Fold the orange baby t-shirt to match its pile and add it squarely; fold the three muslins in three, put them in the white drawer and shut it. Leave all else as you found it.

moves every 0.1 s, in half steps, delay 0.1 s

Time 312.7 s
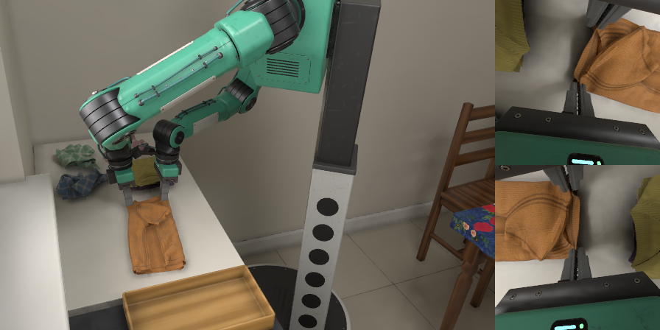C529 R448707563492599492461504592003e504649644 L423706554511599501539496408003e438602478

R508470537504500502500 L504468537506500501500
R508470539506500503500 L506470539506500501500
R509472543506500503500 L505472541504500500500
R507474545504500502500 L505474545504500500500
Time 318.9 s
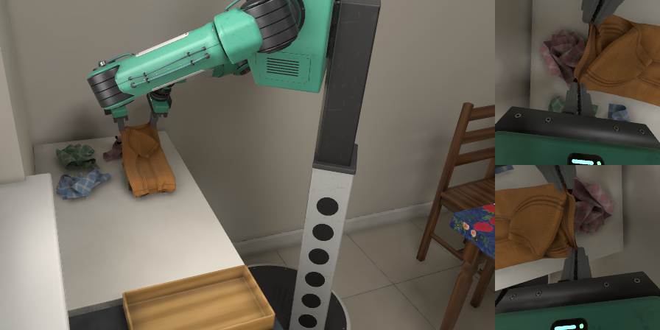C529 R426681640476594525463468587003e501632694 L400680628499594534537532413003e428602524

R497492508 L499492508502500502500
R497492512 L497492510
R497490512 L497490510
R497490512502500502500 L497490512502500500500
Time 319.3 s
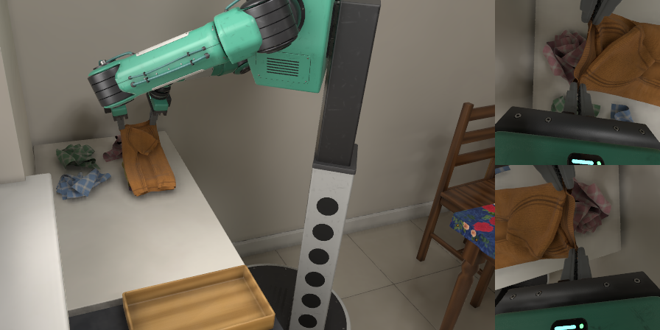C529 R426680642476594525463468587003e501632695 L400679630498594534537533413003e428602525

R497490512 L497490512
R497490512 L497490512
R497490512502500500500 L497488510502500502500
R497490512 L497490510
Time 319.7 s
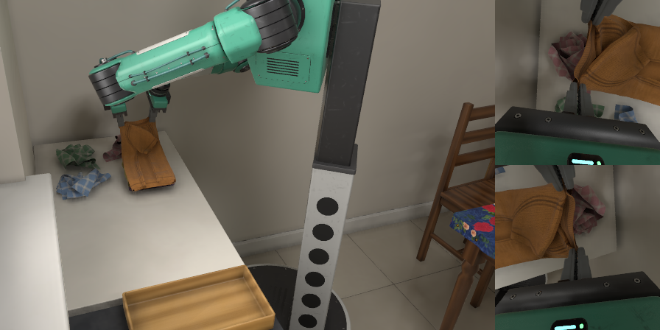C529 R424678644476594526463467587003e502631697 L399678633498594535537533413003e428601528

R497492510 L497492508
R499494506 L497494506502500500500
hold
hold
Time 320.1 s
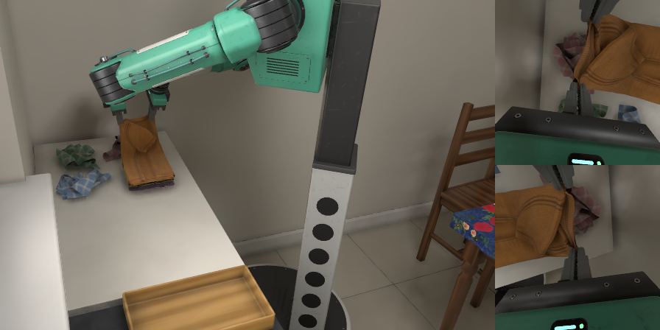C529 R424677646476593526463466587003e501630698 L398676635498593536536534413003e428601529

hold
hold
hold
L502498496
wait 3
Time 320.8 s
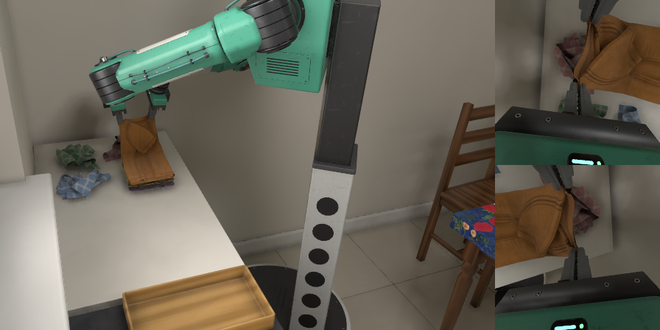C529 R424677646476593526463466587003e502630698 L398676634498593536536534413003e428601529

R500496502502500500500 L500496500
R498494504 L500494504
R497490508 L497490508
R497488510502500502500 L497488512502498502500
R497488512 L497488512
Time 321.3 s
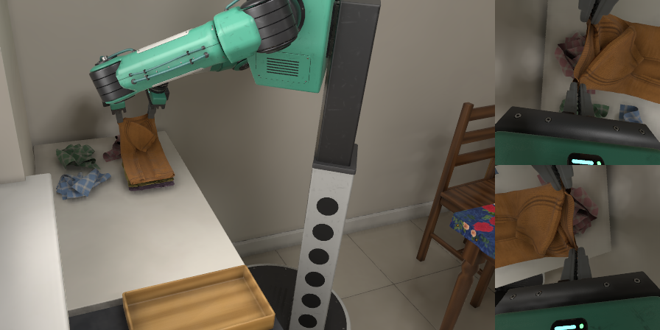C529 R423676648476593527463466586003e501629698 L397675636498593536537534414003e428601530

R497490510504500500500 L497488512
R497490508 L495490507502500500500
R497492506 L497492506
hold
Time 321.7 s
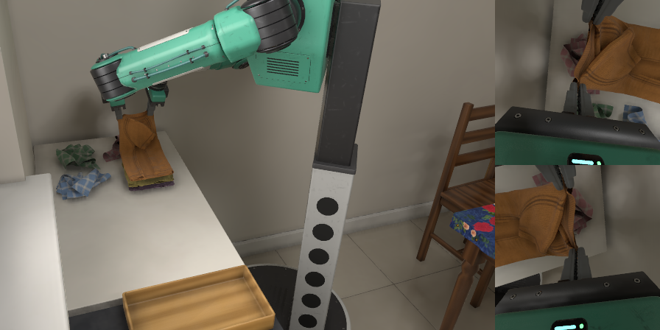C529 R422674650475593528463464586003e501628699 L396674638497593537537536414003e427600532

L502496500
hold
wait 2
R505494489500500502500 L505494491
R510490479 L510492479
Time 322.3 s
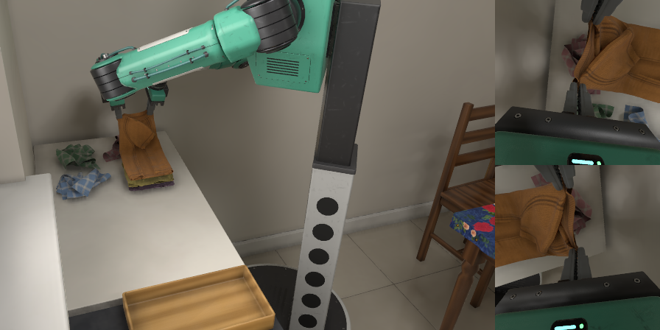C529 R422674650475593528463464586003e501628700 L396673639497593537537536414003e428600532

R518488466 L514488465
R521486458498500500500 L519486458498502500500
R522488452 L519488456
R522492452 L521492456e495490459
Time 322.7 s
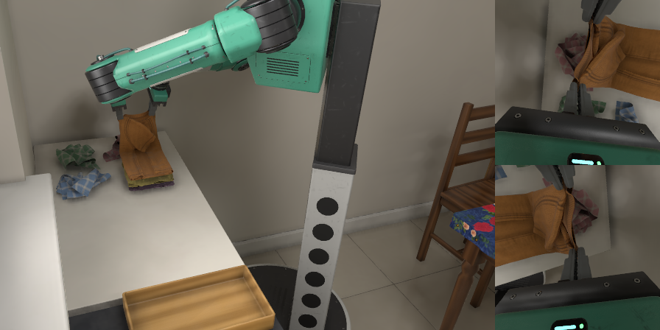C529 R425671643474593527464465586003e500629697 L399671632497593537536535414003e427599525

R521496454 L521496454
R521496454 L521496454
R523498454 L521498454
R524498452 L522498452
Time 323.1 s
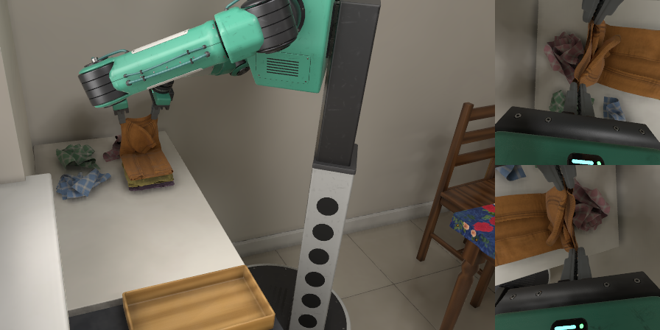C529 R429671633475593527463465586003e499632692 L403671622497593537536535414003e426597515

R521498454 L524498452
R521498454 L523498454
R521502454 L521502454
R521506454e489510471 L521506454
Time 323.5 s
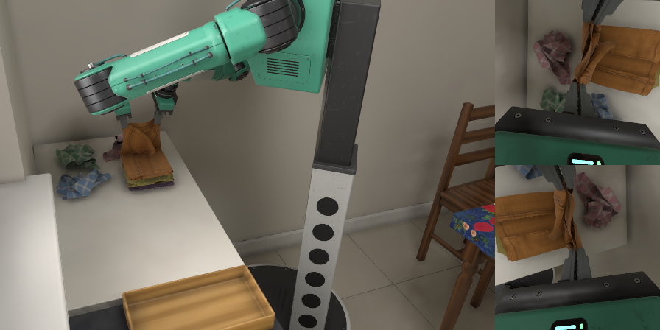C529 R433671623475593527464465586003e497635685 L407671613497593537536535414003e427597505

R521510456 L521510454502500500500
R519512456502500500500 L521512456
R521514456 L519514458
R521516458502500502500 L519516460502500500500
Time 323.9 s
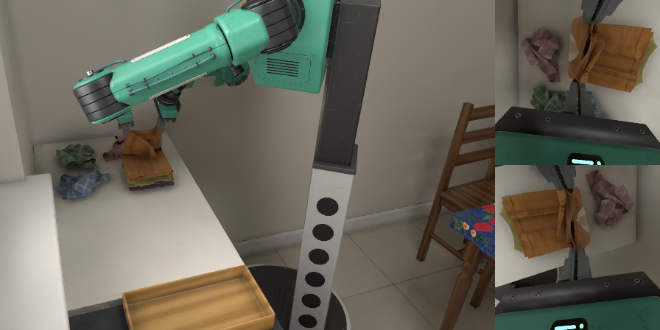C529 R437674614475593528464464586003e496638679 L411673603497593537536536414003e430598495

R519520462502500502500 L519520460
R518524464 L521524462504500502500
R518528466504500500500 L518528466504500502500
R518530468504500502500 L518532468504500502500
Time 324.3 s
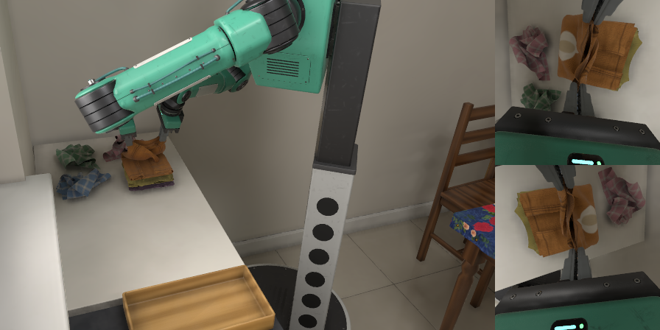C529 R441679606474592529464463586003e496641672 L415678595496592539536538415003e433600487

R516532470504500502500 L515534472
R513536471504500502500 L515536472504500502500
R513538473504500502500 L513536475e514510482
R513538477504500502500 L513538475504500502500e514510484
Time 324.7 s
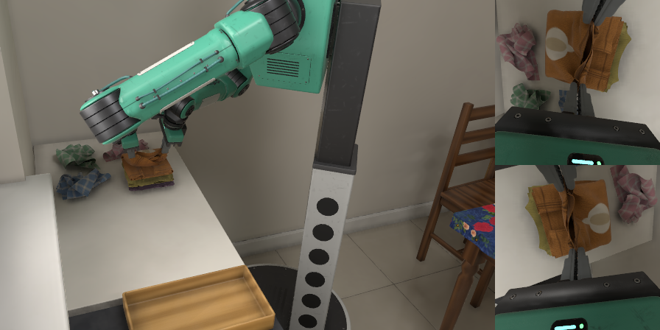C529 R443686599473591532464459584003e497643665 L418686588496591541535540416003e437603481

R510530483 L508530483504500502500
R507522489502500500500 L507522489
R505512495 L505512495502500500500
hold
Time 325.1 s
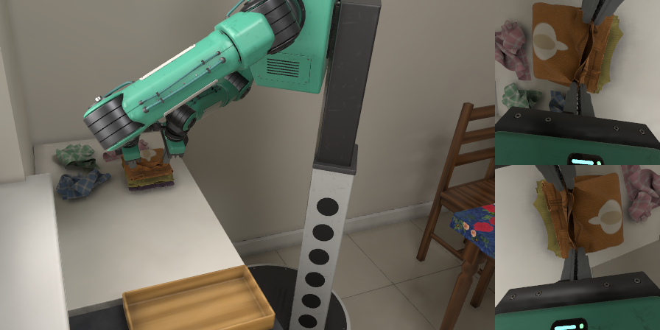C529 R445692595472590534465458583003e498645661 L419692585495590543535542416003e440605478

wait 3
L502498502
R502498504 L502498504
L501498506
hold
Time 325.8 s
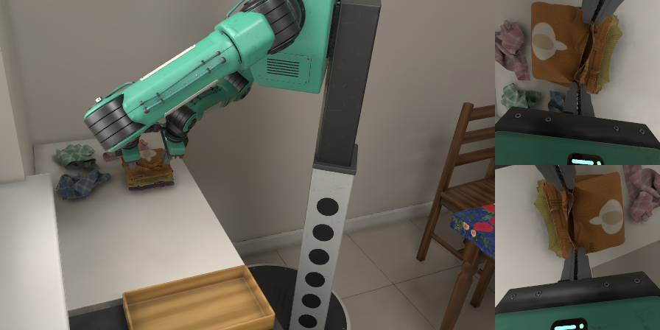C529 R445693596472590534465458583003e499645661 L419692585495590544535543417003e440605478

hold
hold
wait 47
R504502498 L504500498
R506504497 L505502495
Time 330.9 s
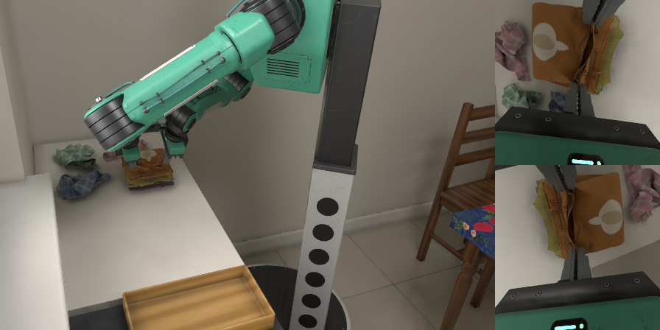C529 R445693596472590534465458583003e499645661 L419692585495590544535543417003e440605478

R509506493 L507506491
R509508489 L508508487
R509510489 L508510487
R507510489 L508510487500498500500
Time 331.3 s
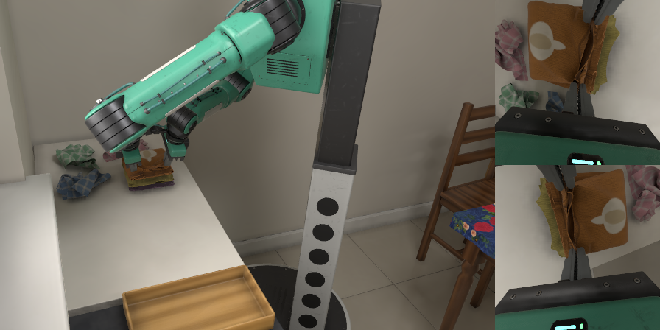C529 R446694594472590534465458583003e499646660 L419694583495590544535543417003e441605477

R505508493 L507508491
R505504495 L505504493
hold
hold
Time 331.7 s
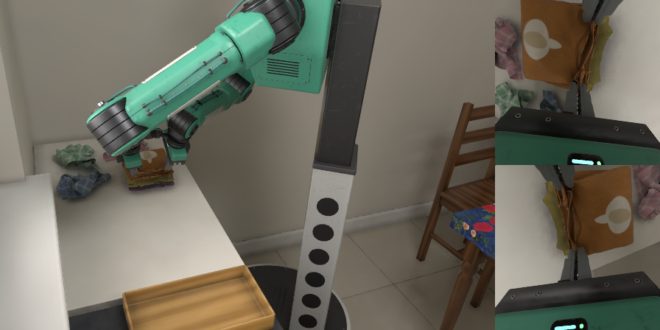C529 R447696592472590534465458583003e500646658 L420696581495590544536543417003e442606475

hold
R504500498500500500511 L502500500498500502511
R504500496 L504500498498502502500
R502498496
R502498498
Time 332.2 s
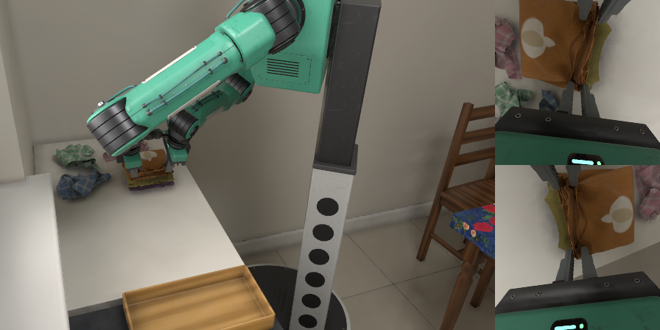C529 R447696591472590534465458583014e500647657 L421696580494590543535542416014e442606475

R505498491498500500500e494496497 L505498493498500500500
R510500483496500500500 L510498481496500498500
R513498477496500498500 L513498475496500498500
R515500476496500498500 L513500475496500498500
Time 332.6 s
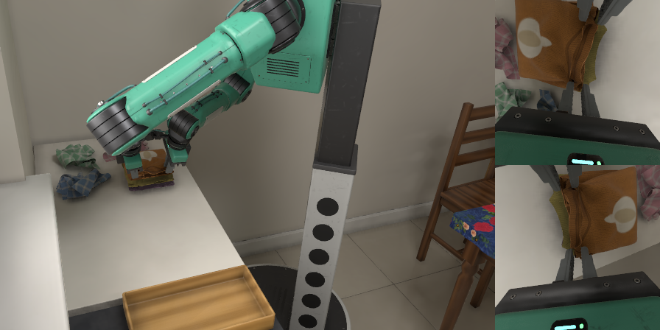C529 R448696589472590533465459584014e499646656 L421696578495591542535541416014e443605474

R513498475494500497500 L513500477494500499500
R513496477494500497504 L513496477494500499503
R518482482490500497500 L509480477492500497500
R524466483488500497503 L503464474487500494504
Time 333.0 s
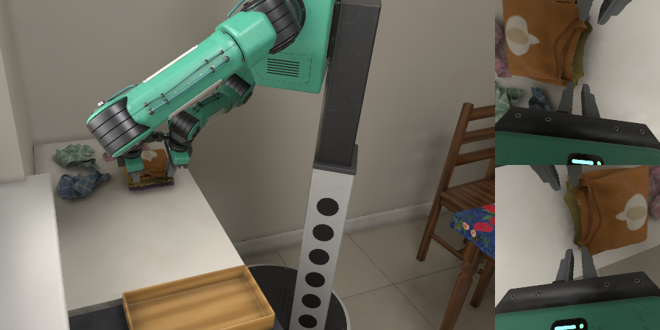C529 R450696584474592530464462585018e500647653 L424696573496592539536537414017e444603471

R526456485487500494500 L499454474485500492500
R526454485485500494503 L499454474485500492503
R526454485485500494500 L501456472485500494500
R524458487487500494500 L501458476487500494500
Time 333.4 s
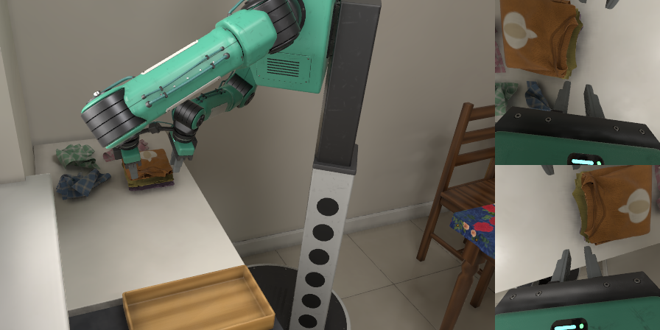C529 R455688580478595521463472588024e502648653 L423688567500596530537527411024e442597468

R517472492493500495500 L502472484492500497500
L501488494
hold
hold
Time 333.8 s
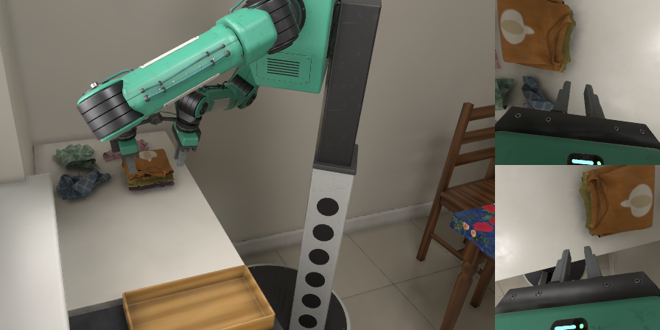C529 R458682578481597514462479590024e504649653 L423682563503597524538521410024e441593466

hold
hold
R505498505498500500500 L498498502498494500500
R509496507 L492496503496486498500
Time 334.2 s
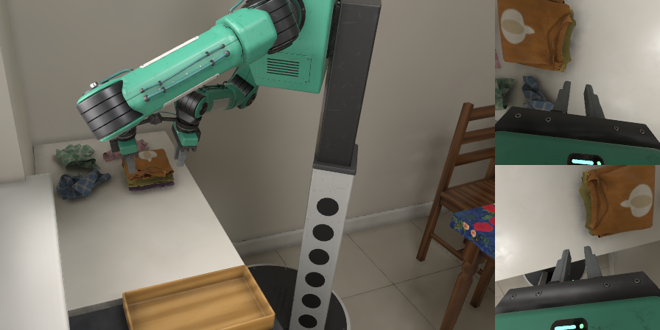C529 R458683578481597515462479590024e504649653 L423682563503597524538521410024e441593467

R513496512496500500500 L483492504494476497500
R514496516496500500503 L477490503494470497503
R516498520496500500500e505500525 L475490503494468499500
R518496520496500498500 L477492503494468497500
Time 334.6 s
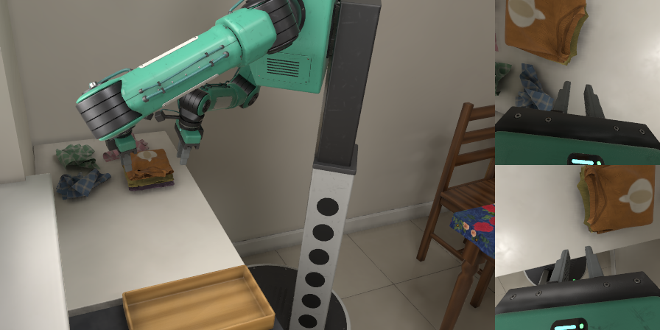C529 R460682580481597512462481591027e505649656 L419681564501598521554517418027e440594468

R518496520496500498500 L477492503494466497500e490498515
R518496520496500498500 L475492505494466497500
R518498520496500500500 L477492505494468499500
R518498522496500500503 L477494505494468497500
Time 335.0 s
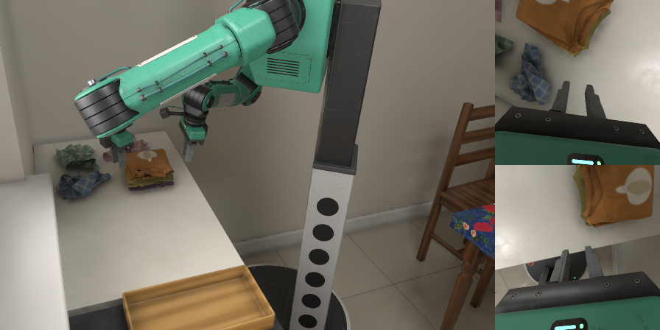C529 R463681584483598509462485591027e508649661 L413679564498599517573513433027e439594471

R516498522496500498500 L477494507494468497503
R515498524496500498500 L477494509494468497500
R517498524496500500500 L477496507492466499500
R519498524494500499500 L479496510494466499500
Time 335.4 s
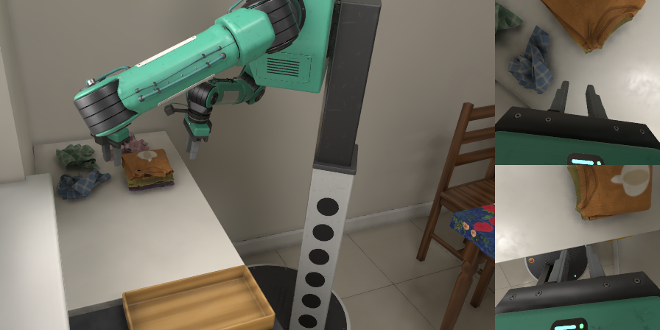C529 R466681589484598506461488591030e511649666 L408679566497599512587509452030e437595474

R519500524494500497500 L479498510496468500500
R517500526496500498503 L479498510496468502500
R517500526498500498500 L477498511496466504500
R519500526496500496500 L478498514496466504500
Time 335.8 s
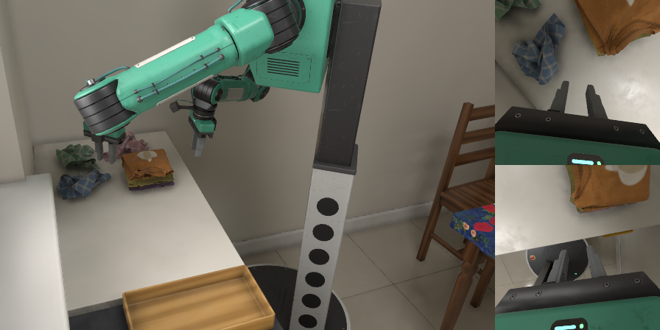C529 R470681594485599503461491592033e516649672 L403678568494600508596507474030e436596479

R519500528 L478500514496468504500e489504525
R519500528496500498503 L478498516496468504500e487502529
R517502530496500498500 L476498513496466504500
R519502530496500496500 L476498515496466504500
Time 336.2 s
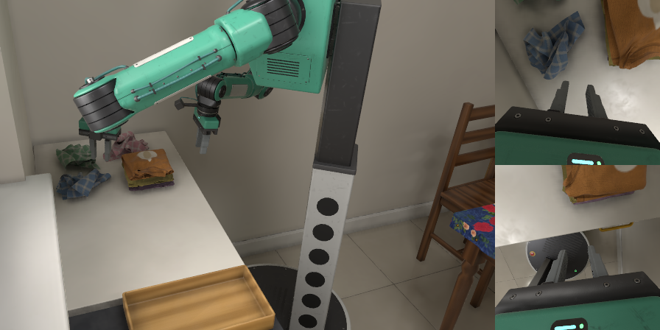C529 R473682600487599501461495592036e520648679 L398679570491600503600509498030e434598484

R518502532 L476498515498468504500
R518500532496500498504 L478498518498468504500
R518502532496500498500 L478498518496468504500
R518502532496500498500 L480498518496468504500
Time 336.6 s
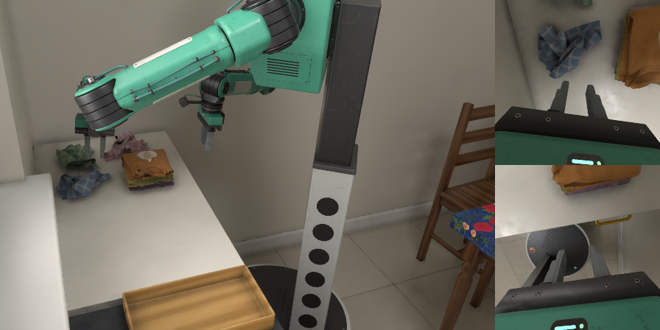C529 R477682606490599498461498592040e525647686 L393679574489599498597511522030e432599490

R515502526498500498500 L482498516498474504500
R512502519498500498500 L489498511498480502500
R507500509
L500498500
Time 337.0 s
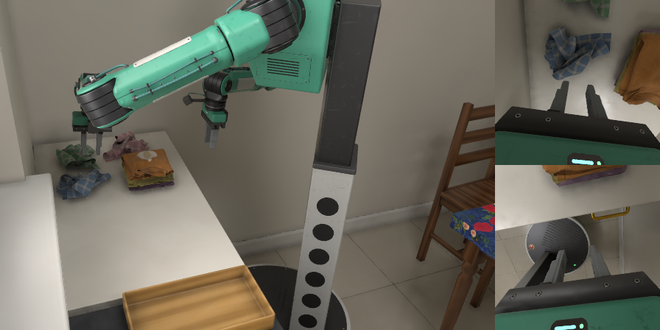C529 R480683611492600496461500592040e529644692 L389679577488599494591513538030e431601496

L500498498500500502500
hold
hold
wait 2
L502500498
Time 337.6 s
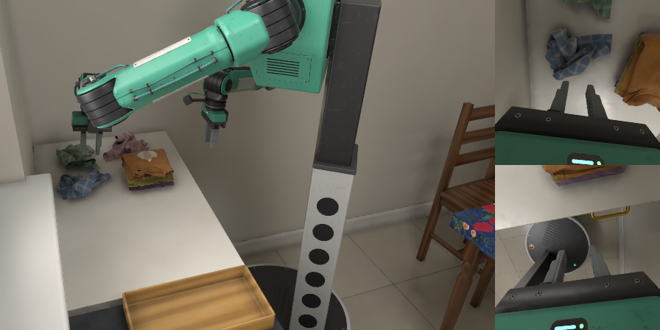C529 R480683611492600496461500592040e530644692 L389679577487599494591514539030e431601496

hold
hold
L502498498
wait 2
L502502514500498498500
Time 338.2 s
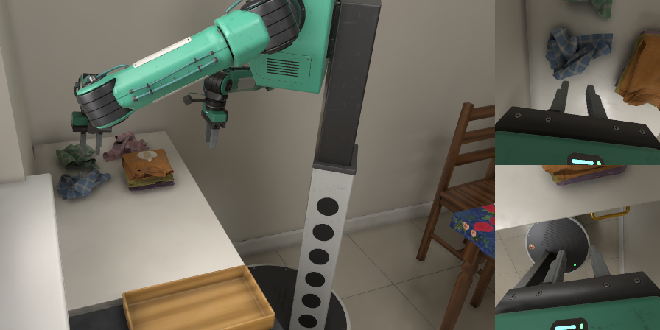C529 R480683611492600496461500592040e530644692 L389679576487599494591514539030e431601496

L502508530502494498497
L504516549502492496500
L503524559504490496500
L501530561504488496500e499518564
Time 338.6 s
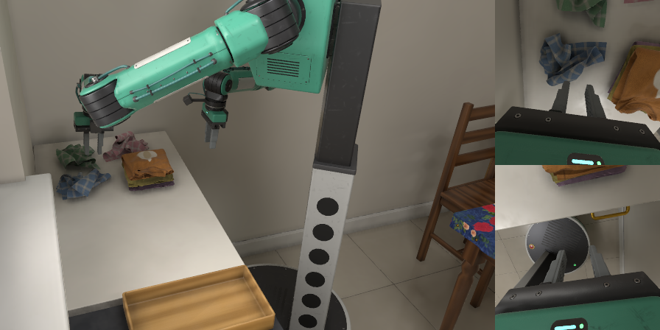C529 R480683611492600496461500592040e530644692 L389682584490599495590511543027e430603502

L502534555504486496500
L501536546504488496500
R502500498 L502540536504488496496
L499542530505488495500
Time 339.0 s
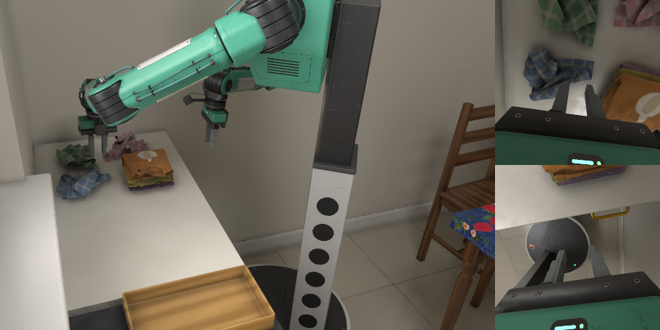C529 R480683611491600496461500592040e530644692 L389689595494600497586507551027e431607514

L497544524503490494500
L498552518503490494500
L498554514502492496500
L501546508502492496500
